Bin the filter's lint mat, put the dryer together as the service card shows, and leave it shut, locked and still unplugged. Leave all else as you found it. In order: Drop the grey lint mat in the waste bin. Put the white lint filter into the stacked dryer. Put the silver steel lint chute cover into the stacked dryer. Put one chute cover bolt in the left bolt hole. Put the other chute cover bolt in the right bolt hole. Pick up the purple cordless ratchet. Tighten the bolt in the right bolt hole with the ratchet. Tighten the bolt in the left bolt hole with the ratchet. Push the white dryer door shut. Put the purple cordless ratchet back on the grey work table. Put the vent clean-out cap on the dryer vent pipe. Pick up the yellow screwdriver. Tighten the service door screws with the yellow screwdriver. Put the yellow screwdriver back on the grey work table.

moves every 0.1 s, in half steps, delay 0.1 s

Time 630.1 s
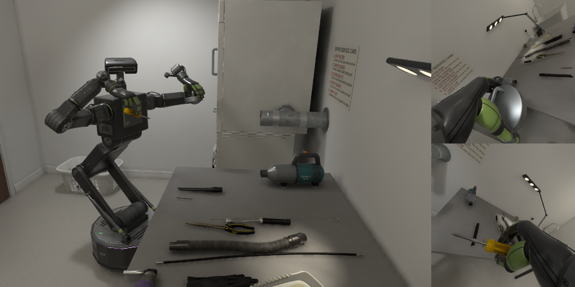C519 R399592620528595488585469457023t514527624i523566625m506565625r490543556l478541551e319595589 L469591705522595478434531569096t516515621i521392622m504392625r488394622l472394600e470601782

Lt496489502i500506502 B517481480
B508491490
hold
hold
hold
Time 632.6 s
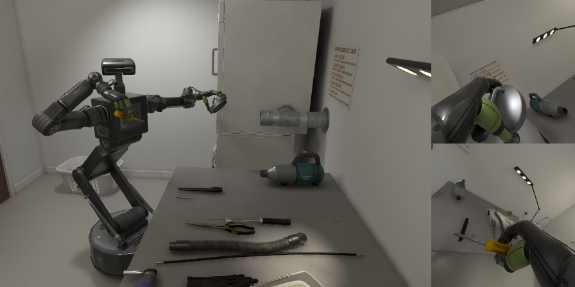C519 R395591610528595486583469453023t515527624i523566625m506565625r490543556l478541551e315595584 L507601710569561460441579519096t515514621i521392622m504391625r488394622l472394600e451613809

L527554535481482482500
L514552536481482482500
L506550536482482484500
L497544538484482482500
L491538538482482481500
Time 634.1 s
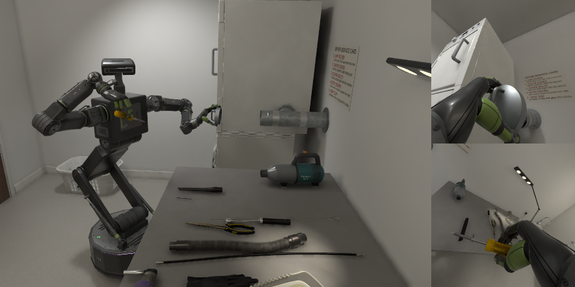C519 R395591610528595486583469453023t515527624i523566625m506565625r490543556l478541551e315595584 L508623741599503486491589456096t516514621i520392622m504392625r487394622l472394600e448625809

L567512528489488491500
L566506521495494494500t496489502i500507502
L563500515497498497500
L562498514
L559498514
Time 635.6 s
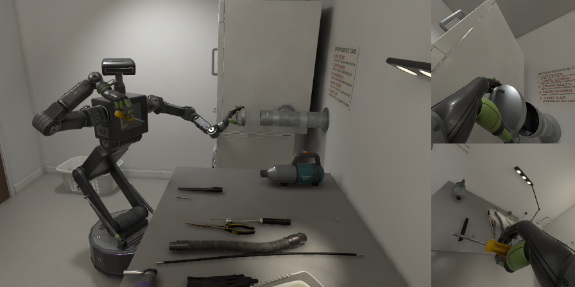C519 R395591610528595486583469453023t515527624i524566625m506565625r490543556l478541551e315595584 L548625752600495493501586450096t515515621i521392622m504392625r487394622l472394600e453634800

hold
L499498499
hold
hold
hold
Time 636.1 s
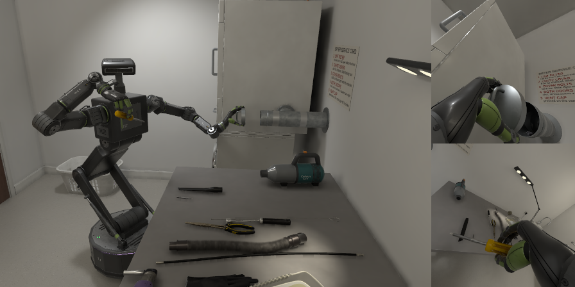C519 R395591610528595486583469453023t515527624i524566625m506565625r490543556l478541551e315595584 L548626752600495494501586450096t515515621i521392622m504392625r487394622l472394600e453634799

L517498498500502503500
L536500494e513502482
L543500493501500504500
L543500493501500504500
L541500494501500504500
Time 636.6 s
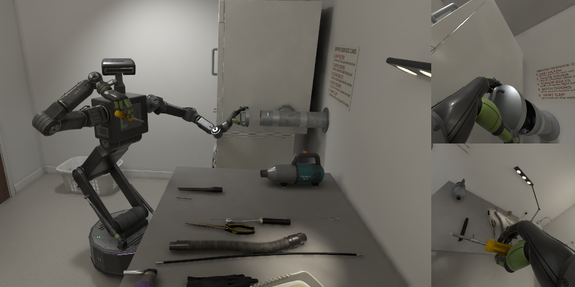C519 R395591610528595486583469453023t515527624i524566625m506565625r490543556l478541551e315595584 L557626751600498493498587450096t515515621i521392622m504392625r487394622l472394600e457635795

Rt504531488 L540500493500502506500
L540498493
L538498494500500503500
L521500497
L506498500
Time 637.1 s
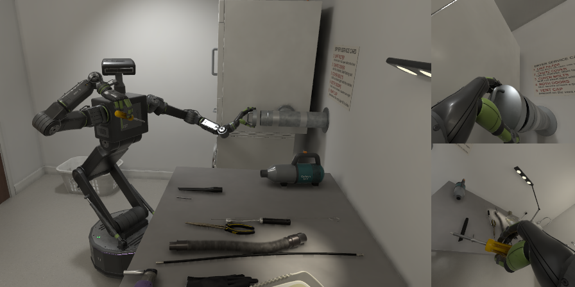C519 R395591610528595486583469453023t515527624i524566625m506565625r490543556l478541551e315595584 L567627749600501492495586450096t515515621i521392622m504392625r487394622l472394600e460637788

hold
hold
Li499506502m500509501r503505501
L497496500
hold
hold
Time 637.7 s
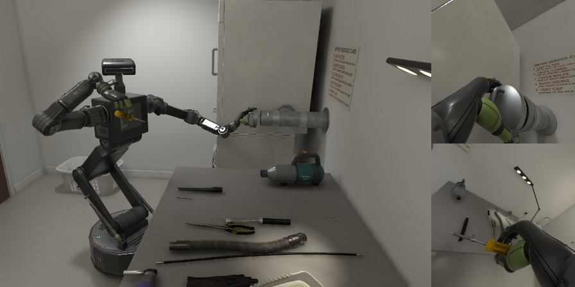C519 R395591610528595486583469453023t515527624i524566625m506565625r490543556l478541551e315595584 L567627750600501493495586450096t515515621i521392622m504392625r488394622l472394600e460637788

L504490499500502508500
L511484498502504517500
L514480498502504520500
L514484498501504518500
L507488499500502511500
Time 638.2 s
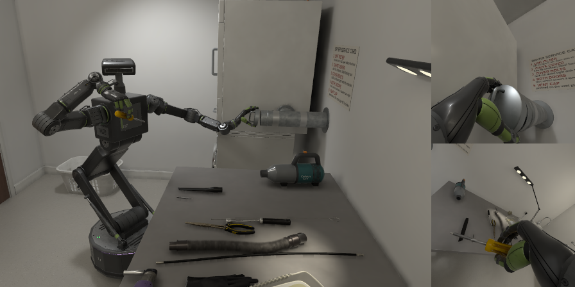C519 R395591610528595486583469453023t515527624i524566625m506565625r490543556l478541551e315595584 L570625749599513490484586451096t515515621i521392622m504392625r488394622l472394600e460634790

hold
hold
hold
Lt499489503r501506501
hold
hold
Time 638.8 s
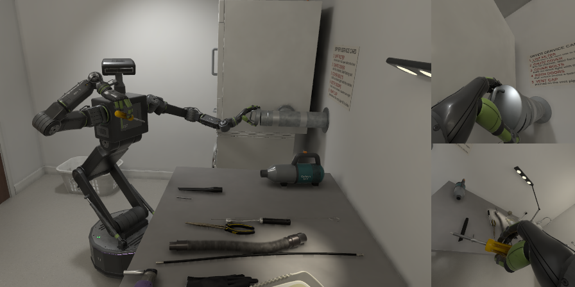C519 R395591610528595486583469453023t515527624i524566625m506565625r490543556l478541551e315595584 L571624749598517490481585451096t515516621i521392622m504392625r488394622l472394600e460634790

L500498500
L504498502
L506496500
L507496499
L507496499
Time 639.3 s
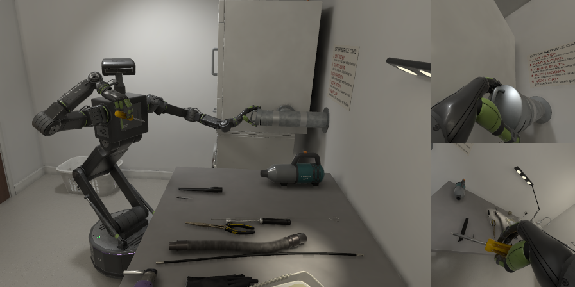C519 R395591610528595486583469453023t515527624i524566625m506565625r490543556l478541551e315595584 L572625749598517490481585451096t516516621i521392622m504392625r488395622l472394600e461634788

L506496500
L506496500
L507496499
L497496500
hold
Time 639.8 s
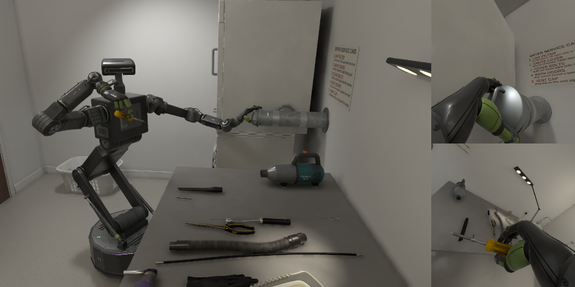C519 R395591610528595486583469453023t515527624i524566625m506565625r490543556l478541551e315595584 L573624749598517490481585451096t516516621i521392622m504392625r488394622l472394600e462634788

hold
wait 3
Lt497488502i499505501r501507502
L499500499
L499504499
L499504501
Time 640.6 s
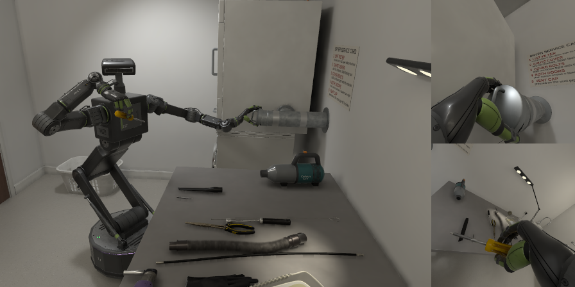C519 R395591610528595486583469453023t515527624i524566625m506565625r490543556l478541551e315595584 L573625749598516490481585451096t515514622i521391621m504391624r487393622l472394600e462634787

L499506501
L500504500
L499504499
L497504500
L497506500i499507503m501511502r502507502
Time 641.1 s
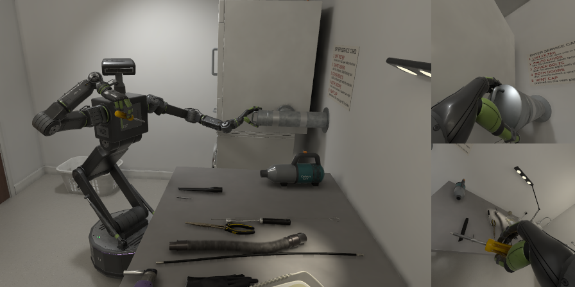C519 R395591610528595486583469453023t515527624i524566625m506565625r490543556l478541551e315595584 L573627749598516490481585451096t516513622i521390621m504390624r487393622l472394600e461635787

L497506500501500501500
L497508500
L500498500500500500500
hold
L497498500
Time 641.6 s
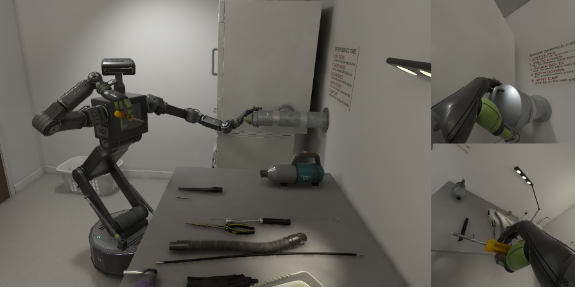C519 R395591610528595486583469453023t515527624i524566625m506565625r490543556l478541551e315595584 L573627749598516490481585451096t516513622i521389621m504390625r488392622l472394600e461635787

L497498500
hold
Lt495490501i499510503r502508502
hold
L500500500500500497500
L501502499500500492500
L503502500499500487500
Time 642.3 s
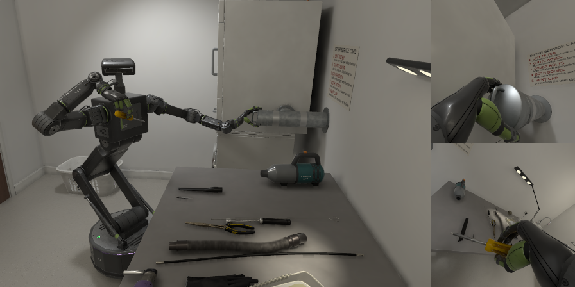C519 R395591610528595486583469453023t515527624i524566625m506565625r490543556l478541551e315595584 L573627749598514490483585451096t516512622i521390621m504390625r488392622l472394600e462636786

L503502500499500487500
L504502499499500487500
L503502500499500490500
Rt505531488i498485495 L500500500499500493500
L500498500500500497500
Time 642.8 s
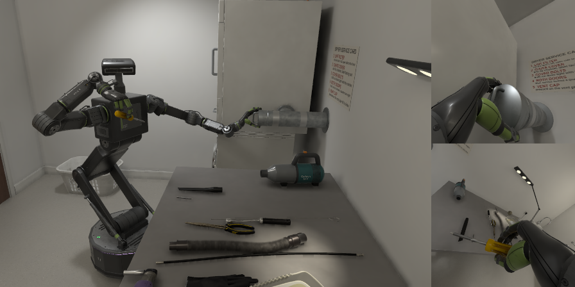C519 R395591610528595486583469453023t515527624i524566625m506565625r490543556l478541551e315595584 L575627749599503490492586450096t516512622i521390621m504390625r488392622l472394600e463638781

hold
hold
L497498500
hold
hold
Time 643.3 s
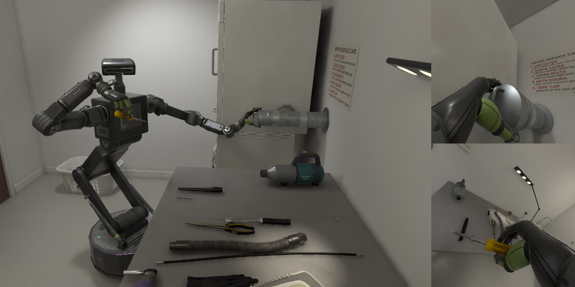C519 R395591610528595486583469453023t517527624i525566625m506565625r490543556l478541551e315595584 L575627749599503490493586450096t516513622i521390621m504390625r488392622l472394600e463638781

hold
L503498500
L506498500
L508498500
L510498499
Rt502531488i497485495m499486494 L510500499
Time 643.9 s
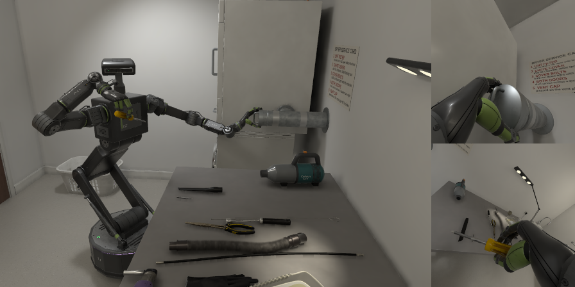C519 R395591610528595486583469453023t517527624i525566625m506565625r490543556l478541551e315595584 L576627749599502490493586450096t515513622i521390622m505390625r488393622l472394600e464638779

L510500499
L510498499
L511498500
L514500501
L516500499
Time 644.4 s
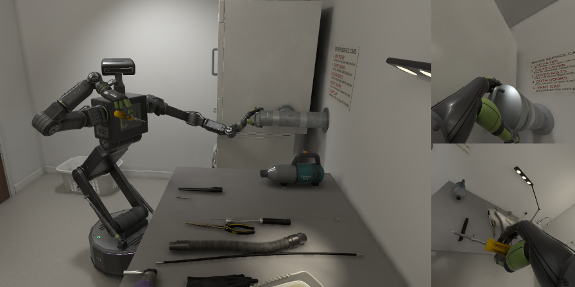C519 R395591610528595486583469453023t516527624i524566625m506565625r490543556l478541551e315595584 L578627748600502491494587450096t515514621i521391622m504391625r488393622l472394600e465638777

L517500501
L501502501500500500500
L501500501500502503500
L504500502500502503500
hold
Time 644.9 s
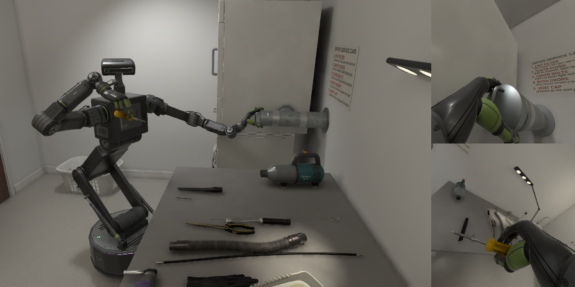C519 R395591610528595486583469453023t516527624i524566625m506565625r490543556l478541551e315595584 L578627748600502491494586450096t515514621i521391622m504391625r488393622l472394600e465638777

hold
hold
L499500501501504504500
L496500501
hold
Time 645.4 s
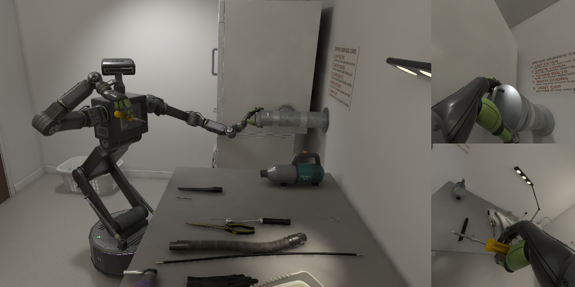C519 R395591610528595486583469453023t516527624i524566625m506565625r490543556l478541551e315595584 L578627748600502490494587450096t515514621i521391622m504391625r488393622l472394600e465638777

hold
L496500501500502503500
hold
Rt501531488
hold
hold
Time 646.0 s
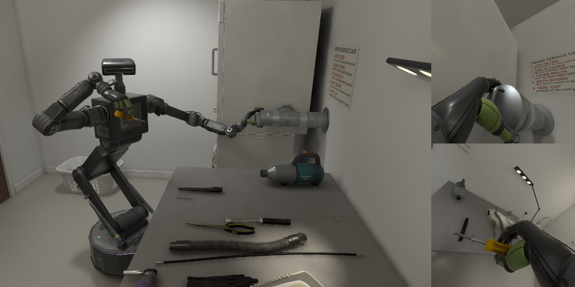C519 R395591610528595486583469453023t515527624i524566625m506565625r490543556l478541551e315595584 L578627748600502491494586450096t515514621i521391622m504391625r488393622l472394600e465638777

L499496501500500500500
hold
hold
hold
Lt498494501i499505501m500506501r501504501
Lt500499500i500501500m500501500r500501500
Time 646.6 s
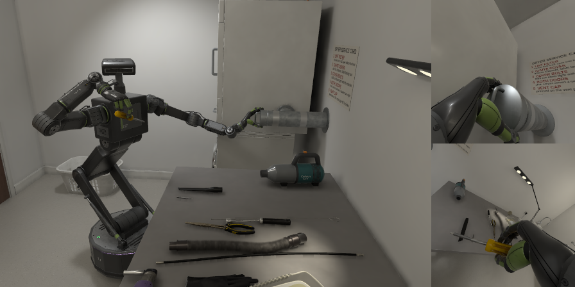C519 R395591610528595486583469453023t515527624i524566625m506565625r490543556l478541551e315595584 L578627748600501491495586450096t515514621i521391621m504390625r488393622l472394600e465638777

Lt500502499i500498499m500498499r500498499l500498499
Lt500504498i500496498m500496498r500496498l500496497
L496498501t498506497i500491495m500489493r500490494l500491494
Lt502511494i500490493m500490492r500492494l500492494
Lt501508496i500494497m500494495r500492494
Lt499504497r500495496l500498498
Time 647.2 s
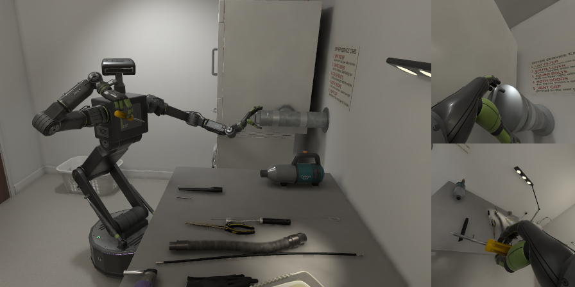C519 R395591610528595486583469453023t515527624i524566625m506565625r490543556l478541551e315595584 L578627749600502491494586450096t517525616i522381615m504380617r488383615l472385594e464638777

Lt498500499
Lt499500500
hold
hold
L476498503500502503500
L452498504
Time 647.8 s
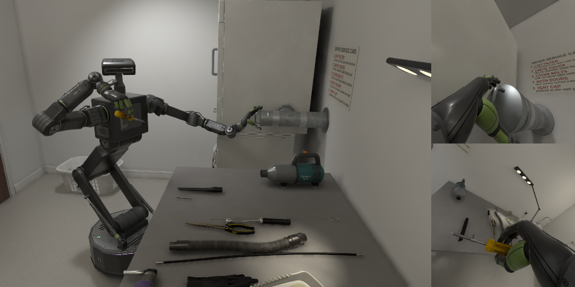C519 R395591610528595486583469453023t515527624i524566625m506565625r490543556l478541551e315595584 L576627748599503490493586450096t515526616i522381616m504380617r488380613l472385594e463638780

L442496505
L443496506
L445496505
L443496504
L434498499
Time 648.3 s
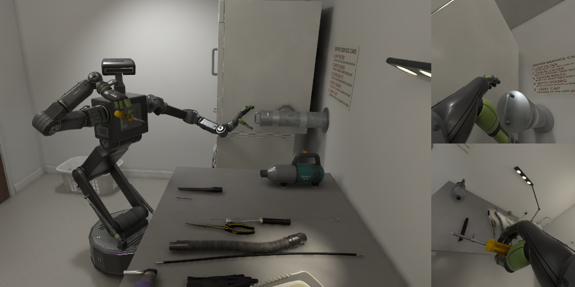C519 R395591610528595486583469453023t515527624i524566625m506565625r490543556l478541551e315595584 L561627750599503490492586450096t515526616i521381616m504380617r488380613l472385594e457637793

L418496494
L406496487e479476542
Rt504531488 L396496479
L392494475501502499500
L394490471504504502500
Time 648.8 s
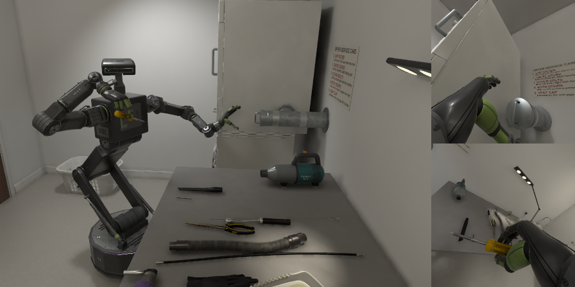C519 R395591610528595486583469453023t515527624i524566625m506565625r490543556l478541551e315595584 L535626745599503489492587451096t515526616i521381616m504380617r488380613l472385594e451632803

L402484465510510507500
L412476461515516513500
L431468461521520516500
L449466460523522519500
L468470459523522519500
